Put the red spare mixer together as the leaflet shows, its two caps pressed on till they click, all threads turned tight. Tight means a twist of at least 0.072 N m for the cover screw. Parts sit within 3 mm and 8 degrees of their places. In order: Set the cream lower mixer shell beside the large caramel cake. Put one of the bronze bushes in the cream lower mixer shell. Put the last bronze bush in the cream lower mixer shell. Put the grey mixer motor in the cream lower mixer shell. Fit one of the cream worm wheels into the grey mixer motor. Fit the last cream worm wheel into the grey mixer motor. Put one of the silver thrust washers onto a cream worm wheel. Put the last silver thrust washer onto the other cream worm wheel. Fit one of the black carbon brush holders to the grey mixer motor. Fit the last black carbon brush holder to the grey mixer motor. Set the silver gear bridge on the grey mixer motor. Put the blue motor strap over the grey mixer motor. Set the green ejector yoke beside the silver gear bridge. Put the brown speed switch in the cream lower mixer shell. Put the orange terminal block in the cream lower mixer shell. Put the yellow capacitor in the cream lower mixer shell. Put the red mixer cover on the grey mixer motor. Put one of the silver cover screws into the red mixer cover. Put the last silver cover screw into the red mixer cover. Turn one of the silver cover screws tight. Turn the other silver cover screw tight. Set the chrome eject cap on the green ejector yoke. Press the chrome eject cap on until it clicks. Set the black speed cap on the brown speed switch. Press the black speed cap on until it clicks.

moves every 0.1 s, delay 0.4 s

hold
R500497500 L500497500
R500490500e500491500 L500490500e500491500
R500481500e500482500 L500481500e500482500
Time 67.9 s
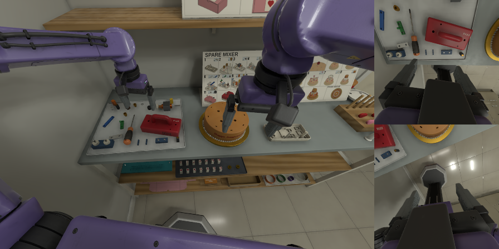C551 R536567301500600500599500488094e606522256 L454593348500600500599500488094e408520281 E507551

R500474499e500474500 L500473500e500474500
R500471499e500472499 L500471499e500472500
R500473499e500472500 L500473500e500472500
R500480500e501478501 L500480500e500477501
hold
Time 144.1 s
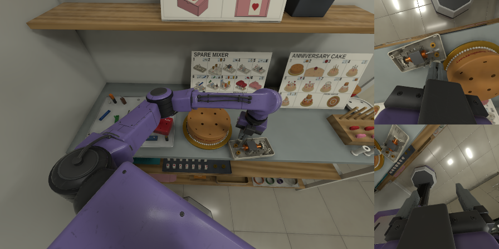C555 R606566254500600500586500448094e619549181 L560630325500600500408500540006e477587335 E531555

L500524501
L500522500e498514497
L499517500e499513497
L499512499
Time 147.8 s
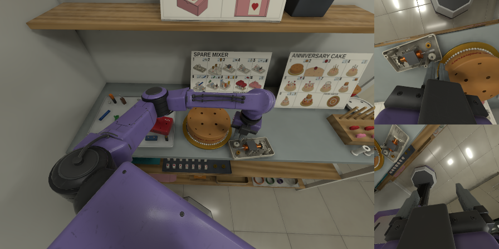C555 R606566254500600500586500449094e619549181 L553630326500600500407500538013e473588336 E531555

L430501510500494501500e429496495
L430501510500493501500e429495489
L430501510500493501500e429493483
L430500511499493501500e431490477
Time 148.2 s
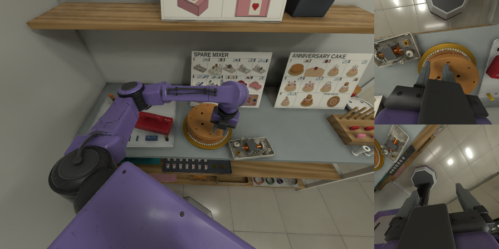C555 R606565254500600500586500449094e619549181 L532627329501600500405501531032e453585340 E531555

L430501511499494501500e430489470
L430501510500494501500
L430501509500494501500
L430500508500494501500
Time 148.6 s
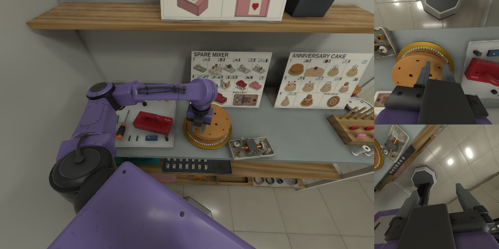C555 R606565254500600500586500448094e619549181 L509627333501600500403501524032e429584338 E531555

L430500506500494501500
L430500505500494501500
L430500504500493501500
L430500504500493500500e464470432
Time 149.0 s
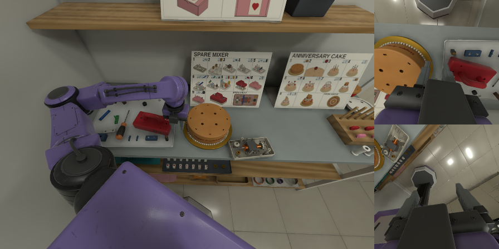C555 R606565254500600500586500448094e619549181 L486627336501600500401501517032e406579326 E531555

L430500502500494500500
L430500501500494501500
L431500499499494501500
L431500498499493501500
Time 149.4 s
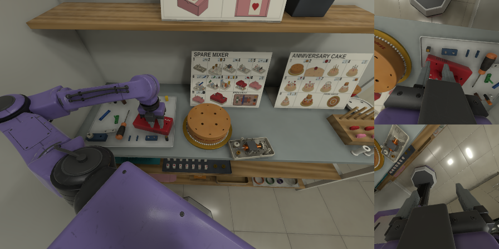C555 R606565254500600500586500448094e619549181 L463627338500600500400500509032e388570307 E531555

L431500498500493500500
L431500498500494500500
L431500498500494500500
L431500498500494501500
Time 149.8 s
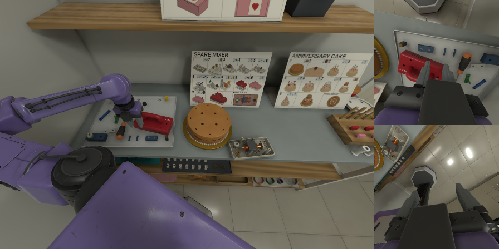C555 R606565254500600500586500448094e619549181 L440627339500600500400500502032e379562284 E531555

L430500498500494501500
L430500498500494501500
L431502497500493501500
L433506497500493501500
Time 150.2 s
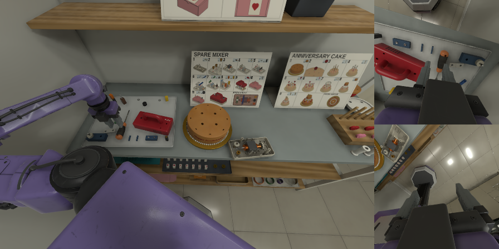C555 R606565254500600500586500448094e619549181 L417627338501600500400501495032e378561266 E531555

L441517497500494500500
L452527498500495500500
L468532499500496501500
L483530500
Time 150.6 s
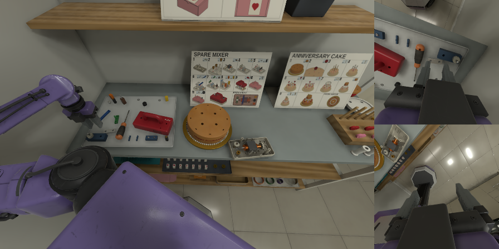C555 R606565254500600500586500448094e619549181 L393628337500600500401500488032e379562256 E531555

L493521500
hold
hold
hold
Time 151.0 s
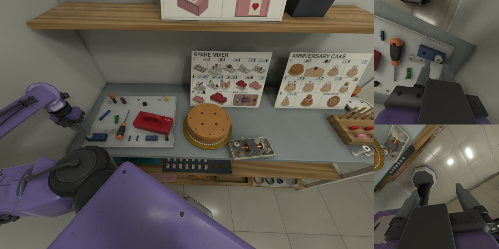C555 R606565254500600500586500449094e619549181 L379635336501600500402501482032e379566254 E531555

hold
L501506501500500500488
L501511501
L501516500
L500516500
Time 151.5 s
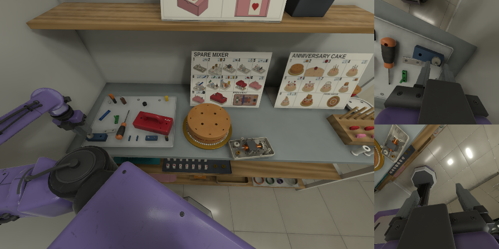C555 R606565254500600500586500448094e619549181 L377640336500600500402500481032e378567255 E531555

L500512500
hold
hold
L500500500501500500480
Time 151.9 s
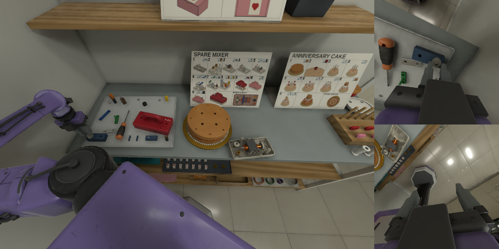C555 R606565254500600500586500449094e619549181 L377643337500600500402500481020e378568255 E531555

hold
hold
hold
hold
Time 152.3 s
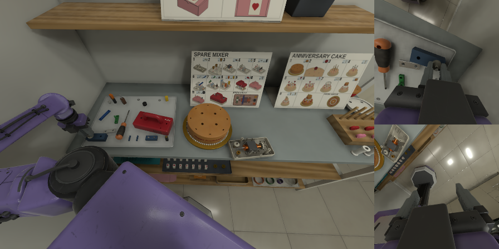C555 R606565254500600500586500448094e619549181 L377646337500600500402500481020e378569256 E531555

hold
L500494500
L500489500
L500482500
L501477500
L504467500
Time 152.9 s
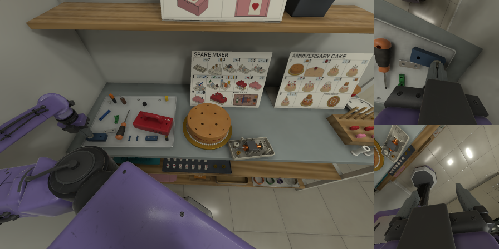C555 R606565254500600500586500448094e619549181 L377646337500600501402500481007e378569255 E531555

L509458500
L522452501
L536452502
L551462503499499500500
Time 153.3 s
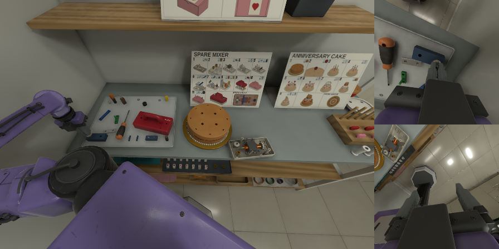C555 R606565254500600500586500448094e619549181 L377641337500600501402500481007e379567254 E531555

L562474504
L568487505
L571495505
L572499505
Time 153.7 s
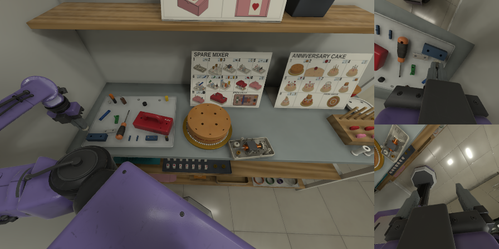C555 R606565254500600500586500448094e619549181 L383626337500600501402500481007e380561253 E531555

L572500505
L572500504500499499500
L572500504
L573500504
